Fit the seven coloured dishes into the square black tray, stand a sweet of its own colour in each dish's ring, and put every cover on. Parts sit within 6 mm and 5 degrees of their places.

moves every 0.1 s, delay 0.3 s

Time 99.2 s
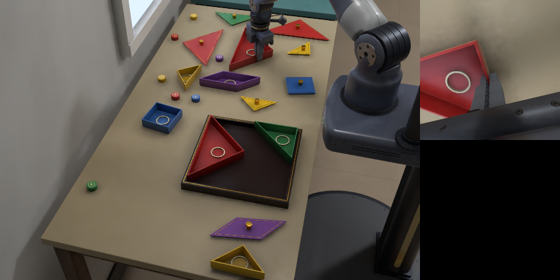C543 R539768643501600501549500413003e567641601

R500471490500497501500
R499459480501494501500
R497464465501489500500
R496477453500485500500
R495489446499483500500
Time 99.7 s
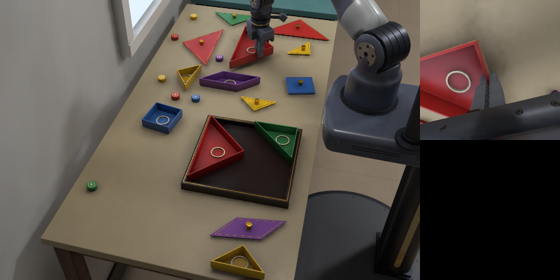C543 R539762641500600500551500414003e569636598

R495495444500483501500
R495499443500483501500
R496499444500483501500
R496499445499483501500
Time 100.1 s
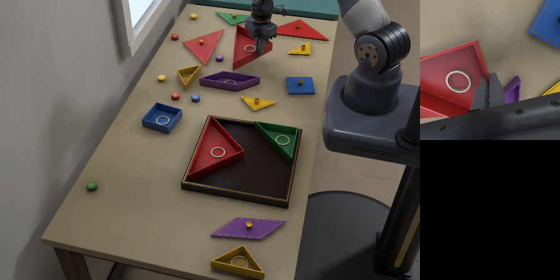C543 R538751623500600500567500426003e569623585

R495499444499482500500
R495500444500482500500
R495500443500483501500
R495499444500483501500
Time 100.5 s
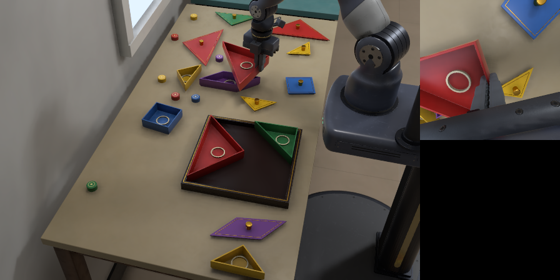C543 R536751598499600500584501446003e566616573

R495499445500483501500
R495499444499483501500
R495499443499482501500
R495499445500483501500
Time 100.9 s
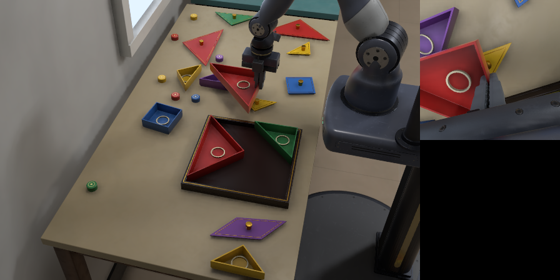C543 R534751574499600501595501470003e563613560

R495499444500483501500
R495500444499482501500
R494500445499483501500
R494499445499483501500
